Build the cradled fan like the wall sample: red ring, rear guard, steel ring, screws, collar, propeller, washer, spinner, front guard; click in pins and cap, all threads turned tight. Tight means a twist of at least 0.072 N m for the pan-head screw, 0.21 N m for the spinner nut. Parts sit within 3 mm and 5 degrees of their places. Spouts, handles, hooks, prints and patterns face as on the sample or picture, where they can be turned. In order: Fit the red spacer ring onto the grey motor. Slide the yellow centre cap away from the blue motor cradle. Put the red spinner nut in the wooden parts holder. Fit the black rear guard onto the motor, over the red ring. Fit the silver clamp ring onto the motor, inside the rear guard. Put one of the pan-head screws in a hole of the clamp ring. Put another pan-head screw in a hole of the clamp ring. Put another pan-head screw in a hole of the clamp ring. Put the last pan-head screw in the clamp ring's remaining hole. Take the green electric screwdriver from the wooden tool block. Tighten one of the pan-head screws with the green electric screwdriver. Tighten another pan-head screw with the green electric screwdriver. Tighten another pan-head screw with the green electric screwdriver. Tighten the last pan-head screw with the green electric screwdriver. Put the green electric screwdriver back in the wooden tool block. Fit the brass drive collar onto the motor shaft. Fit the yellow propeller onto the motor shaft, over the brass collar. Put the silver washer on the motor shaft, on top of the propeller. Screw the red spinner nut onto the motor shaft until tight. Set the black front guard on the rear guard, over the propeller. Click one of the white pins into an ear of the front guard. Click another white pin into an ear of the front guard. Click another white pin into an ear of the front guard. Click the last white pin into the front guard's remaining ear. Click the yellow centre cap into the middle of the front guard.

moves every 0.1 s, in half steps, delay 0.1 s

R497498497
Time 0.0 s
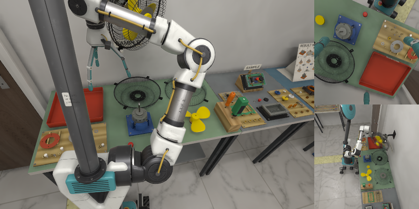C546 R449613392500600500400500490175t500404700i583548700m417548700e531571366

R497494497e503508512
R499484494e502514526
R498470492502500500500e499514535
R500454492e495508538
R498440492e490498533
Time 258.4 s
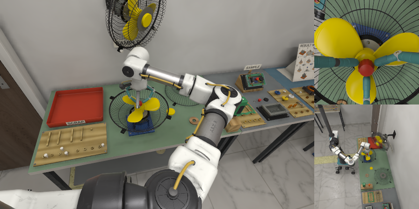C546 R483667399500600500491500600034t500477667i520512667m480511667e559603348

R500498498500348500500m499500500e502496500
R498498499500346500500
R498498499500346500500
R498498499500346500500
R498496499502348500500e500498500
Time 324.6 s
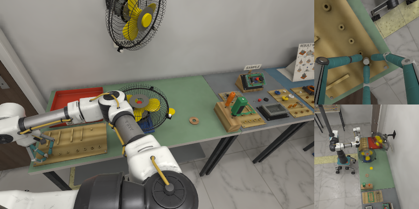C546 R373697341500600500424500435020t500483699i515508699m487508699e465617351

Rt500504500i497498500m504498500
Ri497498500
Rt500504500i496498500m504498500
Rt500502500i496498499m504497499
Rt500508497i489494496m512493495
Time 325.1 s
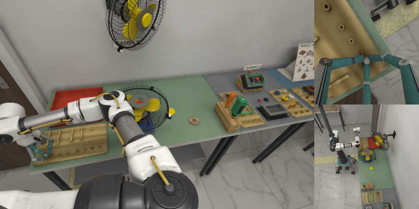C546 R373697341500600500424500435011t500488699i511506700m491506700e465617351

Rt500514494i482490492m519489491
R501496498t500515494i480489491m520488490
R502484500e503486505
R507466502
R521450511502498501500
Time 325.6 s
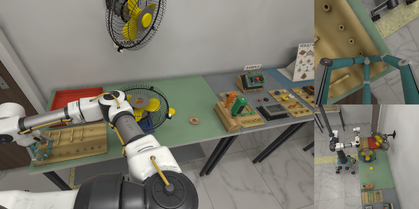C546 R373697341500600500424500435008t500490698i510506699m492505699e465617351

R541436523500496502500
R567432537500492502500
R587428550500490502500
R602428559500488502500
R608426561500488502500
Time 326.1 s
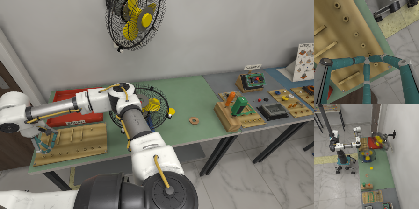C546 R380687345499600500425499433008t500490698i510506699m492505699e475611357

R611426563500488502500
R611426563500488502500e617460524
R610426561500488502500e618458517
R611426563500490502500e618458511
R608426561500490502500
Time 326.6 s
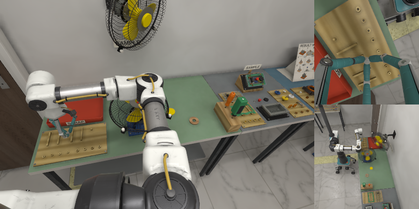C546 R403671359496600501432498427008t500490698i510506699m492505699e498603363

R609428563500488502500
R608426561500488502500
R608428561502488501500
R608426561502488501500
R609426563502488501500
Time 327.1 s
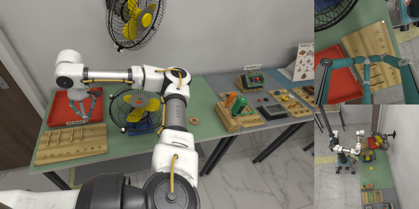C546 R425657372494600501438497422008t500490698i510506699m492505699e520596363

R609428563502488501500
R609430565505488503500e592472472
R612438566507488504500t500513495i481488491e593478468
R614446568509490504500e592484464
R615456572510490506500e591490460
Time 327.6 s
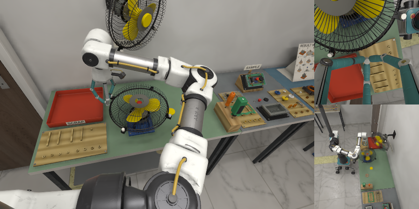C546 R447644385491600503444498417008t500490698i510506699m492505699e539591358

R614466576511488503500
R616478582509488504500
R614488584507488502500
R611496589500488502500
R607504595498488499500
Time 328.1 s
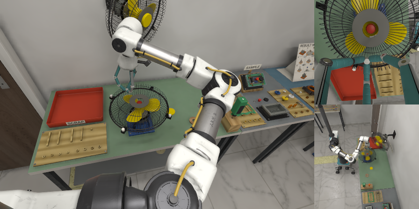C546 R470638402487599508451501413008t500490698i510505699m492505699e555590351

R598516601498488499500
R587528608500488500500
R576540611504488501500e489514507
R565550609507490502500
R554556600506490500500
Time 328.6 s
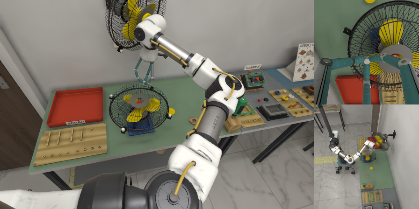C546 R488640420486599505458499409008t500490698i510505699m492505699e557593350

R542558584502492500500
R525560558498494499500
R512556532493496498500
R503538512
hold
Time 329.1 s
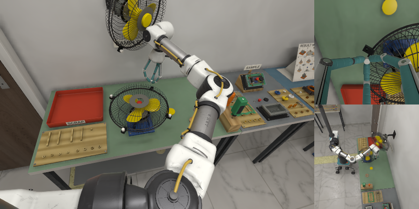C546 R497652437485599505464499407008t500490698i510505699m492505699e550597354

R497504497
hold
hold
hold
R505506497
R509512496
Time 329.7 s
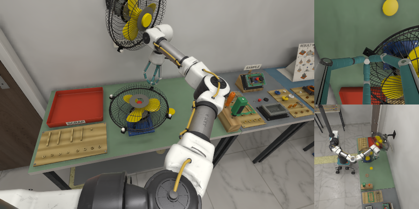C546 R498656438486599503464497407008t500490698i510505699m492505699e549598354

R510516498
R505514497
R500512498
R497510497
R497508497
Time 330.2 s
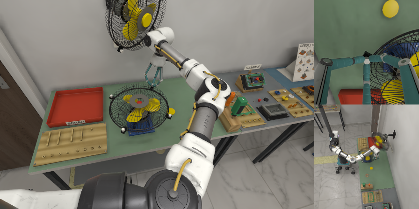C546 R499659438486599503464497407008t500490698i510505699m492505699e550599354

R497506497
R500506498
R500508498
R500512500
R500516502
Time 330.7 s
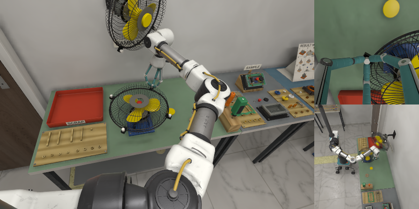C546 R499661438486599503464498407008t500490698i510505699m492505699e550600353

R501522504
R499524504
R501526506
R501526504
hold
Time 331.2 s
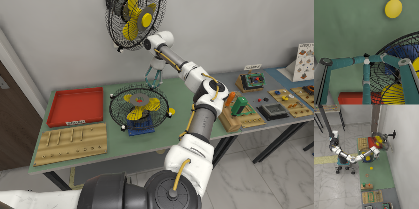C546 R499664440485599503464498407008t500489698i510505699m492505698e549602354

R500514498
Rm518490492
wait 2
R499514496
R499520496
R499524496
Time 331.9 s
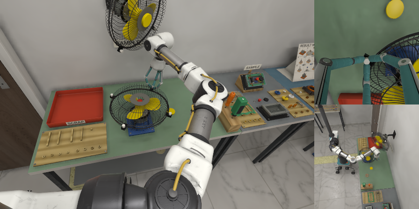C546 R500665440485599503464498407008t500489698i510505698m492505698e549602354

R499524496
R499524496
hold
hold
R499524496
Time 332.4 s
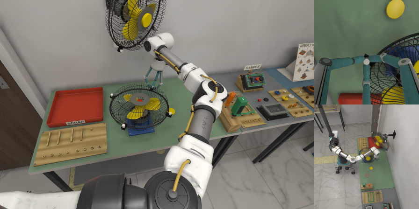C546 R500666440485599504464498407008t500489698i510504698m492504698e549603354

R501528496
hold
hold
R499506494e502496500
R498490492
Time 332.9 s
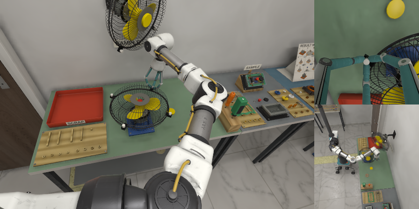C546 R500666440485599504464498407008t500489698i509504698m492504697e548603354

R497482488
R497476486
R496474484
R495476487t500515495i481490492m519489492
hold
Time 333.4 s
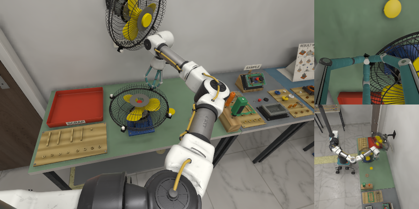C546 R499663439486599503464497407008t500489698i509505698m492505698e550601354

hold
hold
hold
Rt500513495i481488491m520488491
Rt500510497i486491494m515491494
Rt500504499i495497498m505497498
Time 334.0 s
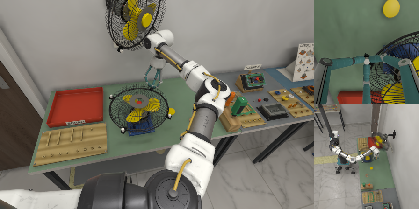C546 R499662438486599503464497407008t500490698i510506699m492505698e550600353

R500492498t500499500i500501500m499500500
R501480498i501501500m499501500
R501470498t500498500i501501500m499501500
R501470496t500498500i502501500m498501500
Rm497502500
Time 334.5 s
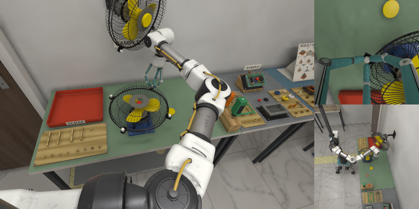C546 R499659438486599503464497407013t500487699i512507699m490506699e550600353

Rt500498500i502501500m497502500
Rt500497500i502501500m497501500
Rt500498501m498501501
Rt500499501
Rt500501501i499499501m501499501
Rt500505500i497498500m504498500
Rt500506500i496497500m505497500
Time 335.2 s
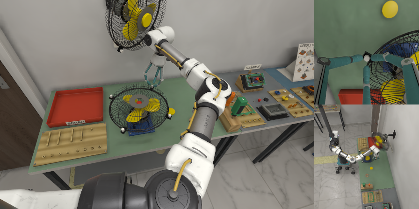C546 R500658438486599503464497407021t500483700i515509699m485509700e550599353

Rt500506500i496497500m505497500
Rt500505500i496498500m505497500
Rt500506500i496498500m505497500
Rt500506500i496498500m505497500
Ri496498500m505497500
